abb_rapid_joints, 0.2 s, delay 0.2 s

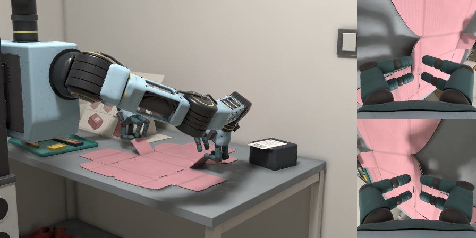R joints 63 29 -61 54 -84 77 -75, 595 -138 47, 0 57 -82, 1 -82 -57, 14, tips 19 -17 109, 19 13 106, -19 13 106, -19 -17 109. L joints 64 34 -65 56 -80 75 -76, 593 172 46, 2 -56 -83, 1 -83 56, 13, tips 19 17 109, 19 -12 106, -19 -12 106, -19 16 109. Torso joints 649. Base. Camera -595 -1122 485, 72 67 -20, 68 -73 0
T_ROB_R: MoveAbsJ [62.9,28.6,-61.2,54.4,-84.3,76.8,-75.3], vmax, fine, tool0;
T_ROB_R: g_MoveTo 13.8;
T_ROB_R: Set_thumb [18.6,-16.9,109.4];
T_ROB_R: Set_index [18.6,13.1,106.3];
T_ROB_R: Set_middle [-18.6,13.1,106.2];
T_ROB_R: Set_ring [-18.6,-16.7,109.1];
T_ROB_L: MoveAbsJ [64.1,33.9,-65.4,56.3,-79.7,75.1,-76.4], vmax, fine, tool0;
T_ROB_L: g_MoveTo 12.8;
T_ROB_L: Set_thumb [18.6,16.5,109.0];
T_ROB_L: Set_index [18.6,-12.5,106.0];
T_ROB_L: Set_middle [-18.6,-12.4,105.7];
T_ROB_L: Set_ring [-18.6,16.5,108.8];
Set_torso [649.0];
Set_base [0.0,0.0,0.0];

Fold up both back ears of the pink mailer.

T_ROB_R: MoveAbsJ [62.7,27.9,-60.5,54.1,-83.2,76.7,-75.3], vmax, fine, tool0;
T_ROB_R: g_MoveTo 16.5;
T_ROB_R: Set_thumb [18.6,-17.0,109.5];
T_ROB_R: Set_index [18.6,16.1,110.4];
T_ROB_R: Set_middle [-18.6,16.1,110.3];
T_ROB_R: Set_ring [-18.6,-16.7,109.2];
T_ROB_L: MoveAbsJ [63.7,33.2,-64.6,56.0,-78.3,74.9,-76.6], vmax, fine, tool0;
T_ROB_L: g_MoveTo 16.4;
T_ROB_L: Set_thumb [18.6,16.6,109.1];
T_ROB_L: Set_index [18.6,-16.4,110.0];
T_ROB_L: Set_middle [-18.6,-17.3,110.8];
T_ROB_L: Set_ring [-18.6,16.7,109.0];
